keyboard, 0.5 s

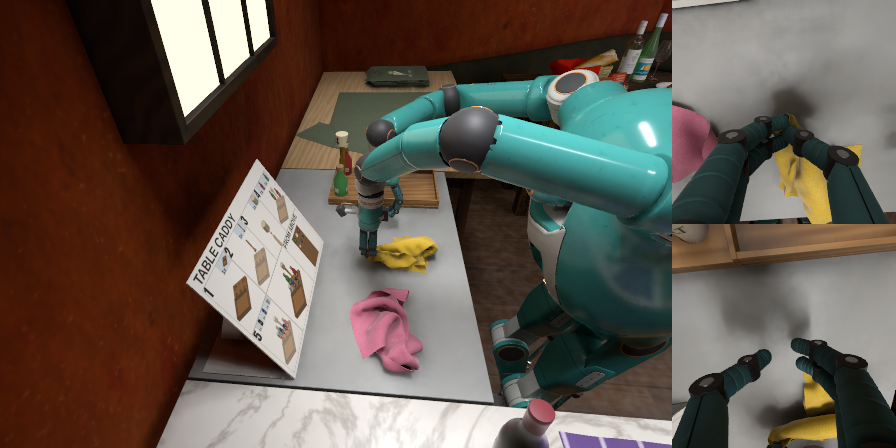R 113 652 908, 8 100 -1, 98 -8 -18, 23, tips 0 -22 145, 12 15 147, -12 20 148. L 61 656 741, 1 100 0, 25 0 97, 0, tips 0 6 144, 12 -3 147, -12 -1 145. Base. Camera 711, -2 61 79, 100 4 0

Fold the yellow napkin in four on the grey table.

R> d39 r65 s35 i1 e14 j3 z20 thumb 0 -4 0 index 0 6 0 middle 0 3 -1
